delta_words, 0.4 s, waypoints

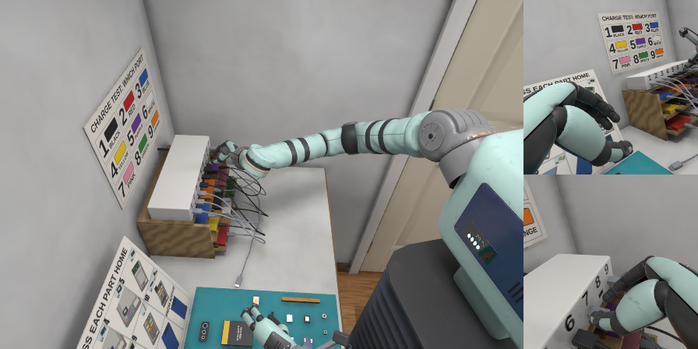R -147 672 735, -80 60 7, 7 -3 100, 9, tips 15 24 105, 13 55 106, 5 36 57. L 5 667 265, -16 69 70, 84 47 -26, 26, tips 13 -20 104, 18 -58 105, 4 -58 105. Base. Camera 875, 0 71 70, 100 0 0

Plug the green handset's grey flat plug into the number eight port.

R right 35 up 30 near 20 tipaway 2 ccw 7 tipright 4 open 1t498499500i500500500m500500504 L right 0 open 1t500500500i500500500m500500500 B500500500
